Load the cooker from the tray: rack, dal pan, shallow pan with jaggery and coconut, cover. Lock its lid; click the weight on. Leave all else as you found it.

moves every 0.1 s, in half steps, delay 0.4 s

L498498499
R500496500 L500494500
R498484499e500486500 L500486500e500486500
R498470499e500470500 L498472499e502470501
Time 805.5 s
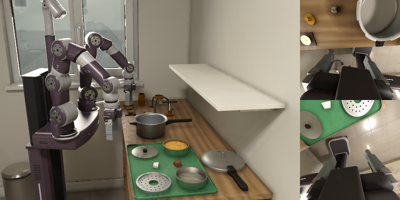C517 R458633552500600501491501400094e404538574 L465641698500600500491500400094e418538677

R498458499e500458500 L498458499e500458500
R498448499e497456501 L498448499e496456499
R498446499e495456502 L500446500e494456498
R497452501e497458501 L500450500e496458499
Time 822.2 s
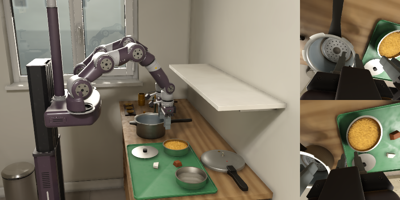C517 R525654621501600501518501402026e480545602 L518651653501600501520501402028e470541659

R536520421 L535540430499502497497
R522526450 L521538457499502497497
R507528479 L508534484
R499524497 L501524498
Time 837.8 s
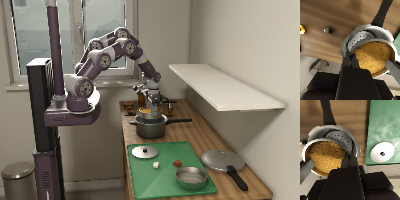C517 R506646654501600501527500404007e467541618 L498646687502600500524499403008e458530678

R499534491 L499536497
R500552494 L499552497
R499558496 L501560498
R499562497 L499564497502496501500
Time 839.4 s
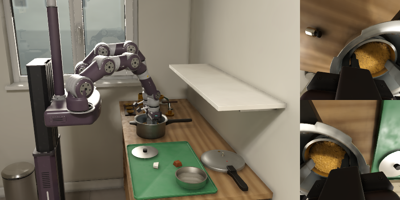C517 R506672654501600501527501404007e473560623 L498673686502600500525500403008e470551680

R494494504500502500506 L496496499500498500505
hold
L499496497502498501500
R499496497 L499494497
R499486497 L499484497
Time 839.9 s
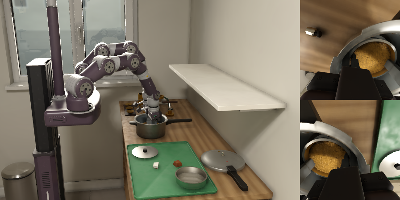C517 R505672654502600501526500403017e472560624 L497672686502600500525499403018e469550680

R498470499 L499470497
R498456499 L497456497
R499446497 L496442499
R499428496 L496422499
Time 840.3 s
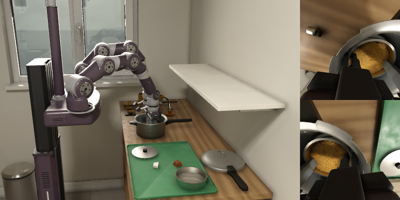C517 R505672655501600501526500403013e472560624 L497672686502600501526500403013e469550680

R500414489498498499520 L499410504499502497518
R509428461498496499500 L495422526499512491500
R520456431499494502534 L492448548500522483533
R530490409499494502500 L489476562501526479500
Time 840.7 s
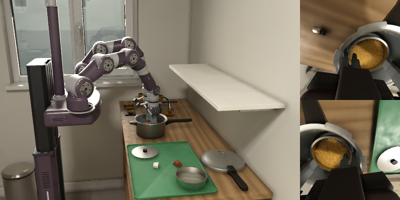C517 R505662655502600501526501403013e470551621 L497662686502600501526500403013e464540679

R534510402500492500500 L490492566502528477519
R534522397499492502500 L489500568502530477500
R534524397497492501500 L489500568502530475517
R532526397498492499500 L488498564502528475500
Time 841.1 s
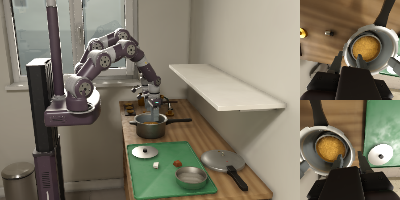C517 R508650647502600501528500404056e470542615 L496649691509600500518498402051e457531681

R531526399498492499500 L488498557502526477507
R531526399500492500500 L489498543501520484500
R534526397500492500500 L494498530502514488500
R534526397498492499500 L497498514502508494500
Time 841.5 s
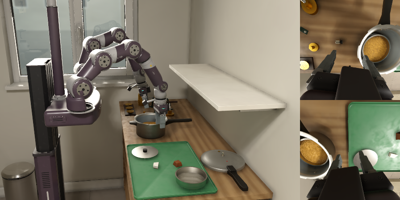C517 R517654624501600501535500406055e478543602 L494648708527596496495497400087e445534692

R534524397498492499500
R534524397498492499500
R531522399498492499500
R530522402498492499500
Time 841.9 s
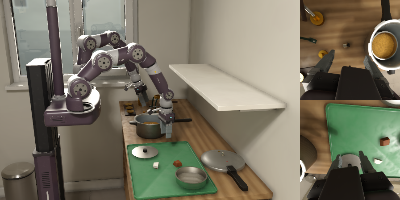C517 R524660604500600501540501408055e484547590 L492648717537593493481499402094e440538696

R528520412498492499500
R522522438
R509522467
R502520488
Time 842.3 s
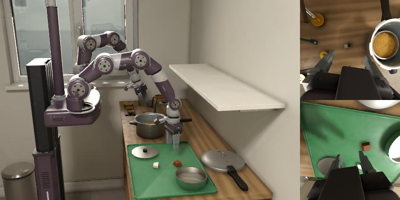C517 R531665583500600501546501411055e489552577 L492648717537593493481500402094e440538696

R499514496
hold
R498502499500498500500
hold
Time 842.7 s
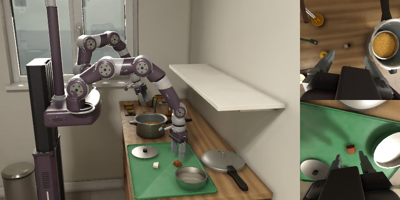C517 R535669572500600500548500412055e491557572 L493648716537593493481500402094e440538695

hold
hold
hold
L497500497
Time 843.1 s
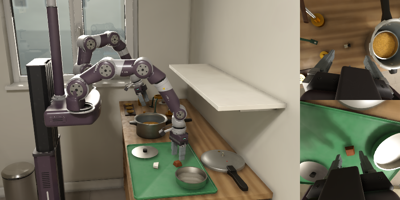C517 R535671572500600500549500413055e492559572 L492648716537593493481500402094e440538695

R499498497
hold
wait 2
R500516500500502500500
R500534500500504500500
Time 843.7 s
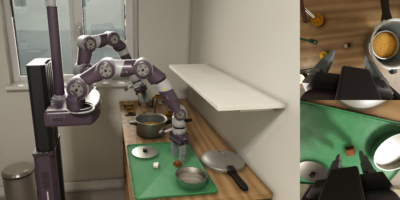C517 R535671571500600500549500413055e492559572 L492648716537593493481500402094e440538695

R500538500
R500530500
R498524499
R498518499
hold
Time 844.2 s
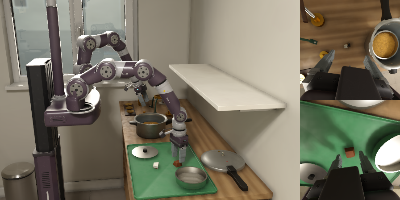C517 R536676572499600500547500412055e493564572 L492648716537593493481500402094e440538695

hold
R498498499501500498473
hold
R498498499500500500500
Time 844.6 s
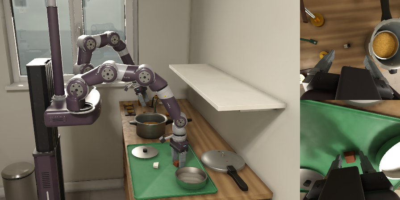C517 R536681572500600500547500412055e494567572 L492648716537593493481500402094e440538695

hold
R498494499
R496476499
R497454497
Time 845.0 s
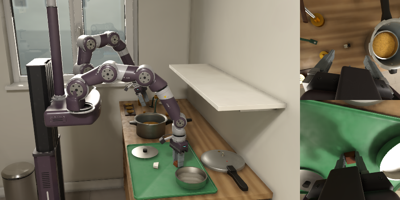C517 R536681572500600500547500412033e494567572 L492648716537593493481500402094e440538695

R497430490500494500500 L498498499
R499420478500488500500
R504444459499478502500
R506478441499468502500
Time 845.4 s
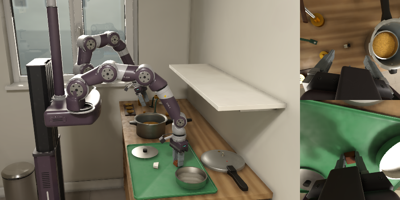C517 R536678571500600500547500412033e493563571 L492648716537593493481500402094e440538695

R509496431500464500500
R512500430500464500500
R509500431500462500500
R508500433500462500500
